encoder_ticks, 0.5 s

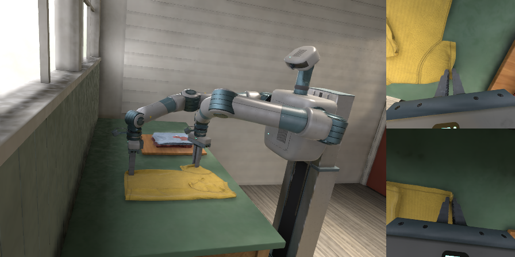R joints 88 9 -106 45 -80 77 -145, 792 -119 14, 1 -1 -100, -1 -100 1, 10. L joints 98 -14 -113 92 98 -65 129, 449 -198 14, 0 0 -100, 45 -89 0, 10. Torso joints 652. Base. Camera 897 1047 590, -30 -91 -28, -95 27 12
3052,2153,837,2559,1137,2923,403,10,3168,1892,758,3094,3159,1313,3516,10,652,0,0,2048

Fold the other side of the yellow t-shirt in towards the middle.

3049,2144,838,2550,1138,2922,402,7,3169,1898,756,3105,3155,1315,3521,1,652,0,0,2048
